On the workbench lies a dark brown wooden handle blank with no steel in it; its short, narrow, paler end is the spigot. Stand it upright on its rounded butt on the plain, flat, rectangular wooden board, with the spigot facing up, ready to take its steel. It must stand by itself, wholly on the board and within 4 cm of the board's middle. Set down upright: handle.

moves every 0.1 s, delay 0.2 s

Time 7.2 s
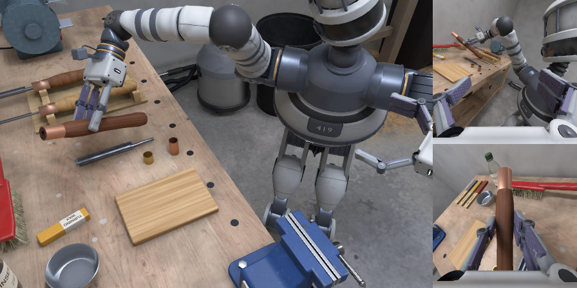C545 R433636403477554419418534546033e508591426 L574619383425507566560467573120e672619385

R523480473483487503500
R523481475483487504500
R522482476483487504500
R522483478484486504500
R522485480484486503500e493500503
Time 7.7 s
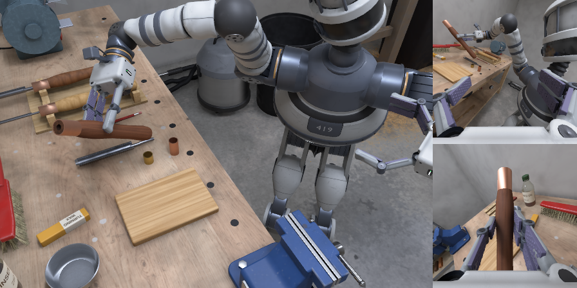C545 R443627391492530405409538520033e509588429 L574619383425507566560467573120e672619385

R522486482483486504500
R521489484483487504500
R520491486483487504500
R519493489484487503500
R518495491484487503500
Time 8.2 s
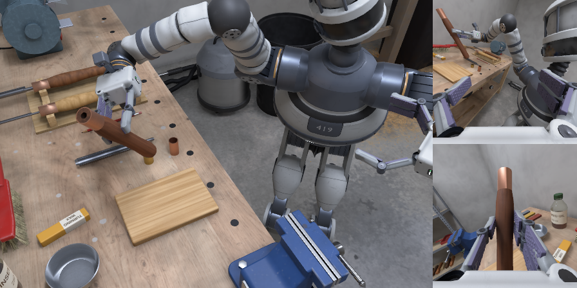C545 R453621382513504401406533489033e506588431 L574619383425507566560467573120e672619385

R517497493483487504500
R516500495483487504500e475507509
R515502497484486504500e468505518
R514504499484486504500e464506524
R512506502484487504500e462510524
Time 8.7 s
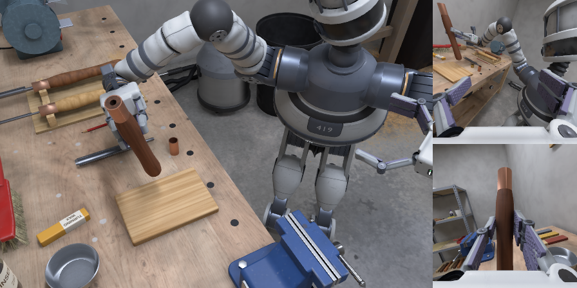C545 R462619379534478408410521462033e498591432 L574619382425507566560467573120e672619385

R511511504485488504500e462517522
R509514503487489504500e465521516
R507520500490491503500e470525509
R505520497494495502500e477521506
R502521496e483517505
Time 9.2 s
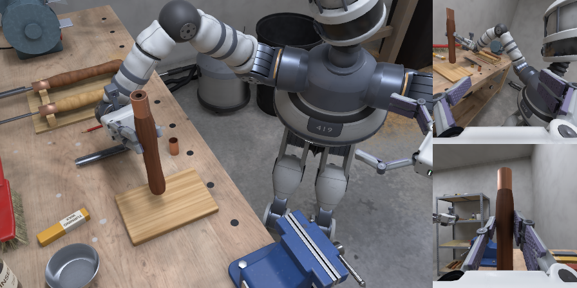C545 R468624379554458427420502440033e478599443 L574619383425507565560467573120e672619385

R501512497e491508505
hold
hold
hold
R500501500
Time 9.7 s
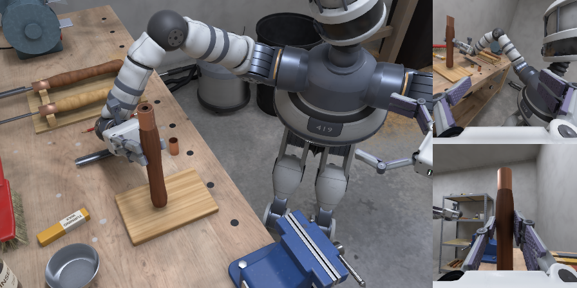C545 R468630378556458428421500439033e473603444 L574619383425507566560467573120e672619385

R500504500e496504502
R500505500499500500500e494505505
R500506501e492506507
R499505501e493505507
R500504501e494504506
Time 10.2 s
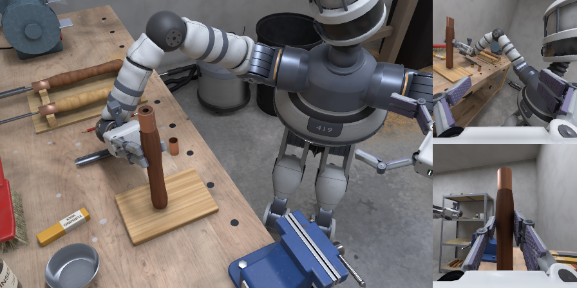C545 R468632378556457429421500439033e471605446 L574619383425507566560467573120e672619385

R500504500e495504506
R500500500e500500500
hold
hold
hold
